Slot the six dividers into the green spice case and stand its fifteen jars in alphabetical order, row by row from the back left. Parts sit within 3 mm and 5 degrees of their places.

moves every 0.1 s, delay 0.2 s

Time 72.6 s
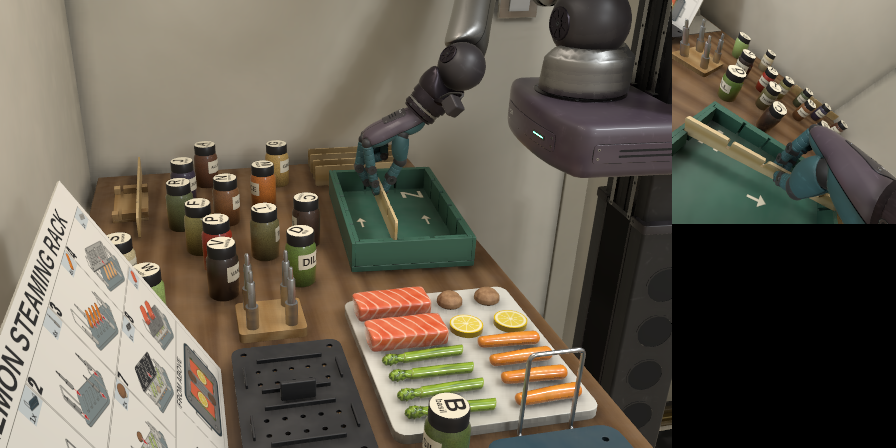C525 R519618539492600499400492495000t515538624i524551626m506553625r490542556l478541551e571510607

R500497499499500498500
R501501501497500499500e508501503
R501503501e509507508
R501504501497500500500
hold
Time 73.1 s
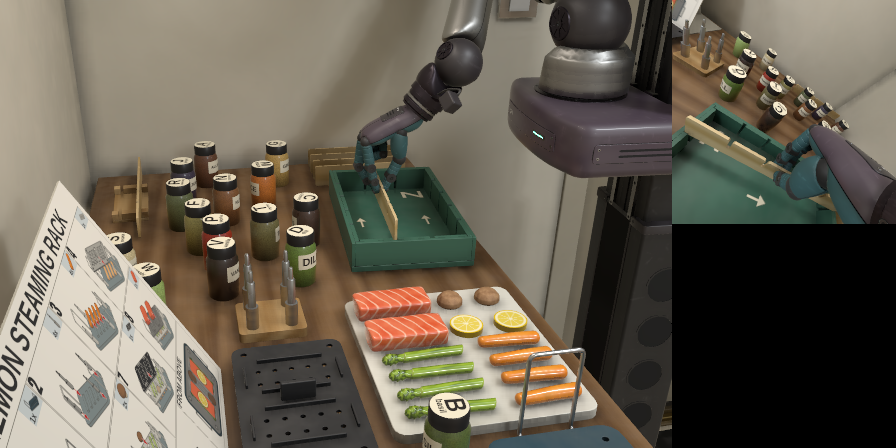C525 R519617538495600498400495495000t515538624i524551626m506553625r490542556l478541551e572508606

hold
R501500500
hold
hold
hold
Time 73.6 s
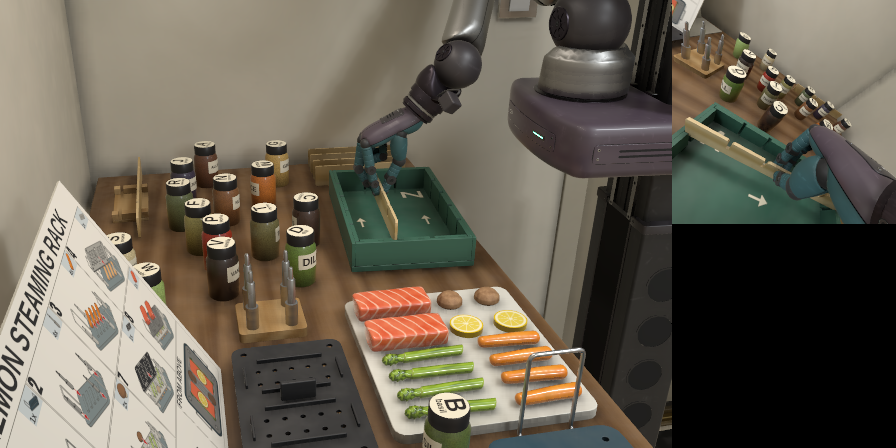C525 R519618539495600496400495495000t515538624i524551626m506553625r490542556l478541551e573510607

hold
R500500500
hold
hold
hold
